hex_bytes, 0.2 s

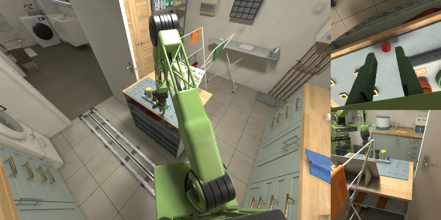R -31 870 698, 0 100 0, -71 0 70, 32. Base. Head -8 50. Camera 1759, 0 77 64, 100 0 0

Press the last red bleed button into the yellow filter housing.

7FA8058DF800800800B20800800800800800
